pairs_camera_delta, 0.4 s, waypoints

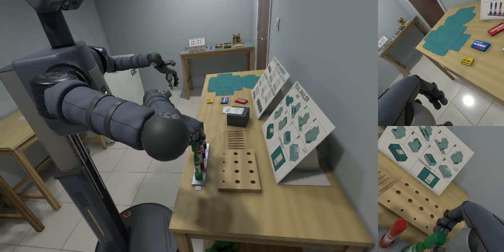R 17 62 768, 16 84 52, 98 -5 -21, 16, tips 15 31 124, 24 62 125, 6 62 125, -10 42 56, -22 41 51. L -97 -254 1275, 13 84 52, -48 51 -71, 28, tips 15 -25 124, 23 -68 126, 6 -68 125, -10 -40 66, -22 -39 60. Base. Camera 657, -13 -85 -52

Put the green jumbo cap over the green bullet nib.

R: position x=+0 y=+5 z=+2 rotation rx=-1.2 ry=-0.4 rz=+1.0 grip=-15 thumb thumb_x=+1 thumb_y=+14 thumb_z=-4 index index_x=-1 index_y=-7 index_z=-2 middle middle_x=+0 middle_y=-7 middle_z=-3 ring ring_x=+0 ring_y=+0 ring_z=+0 little little_x=+1 little_y=-1 little_z=+1 | L: position x=+0 y=+0 z=+0 grip=-1 thumb thumb_x=+0 thumb_y=+0 thumb_z=+0 index index_x=+0 index_y=+0 index_z=+0 middle middle_x=+0 middle_y=+1 middle_z=+0 ring ring_x=+0 ring_y=+0 ring_z=+0 little little_x=+0 little_y=+0 little_z=+0 | base forward=+0 left=+0 turn_left=+0.0
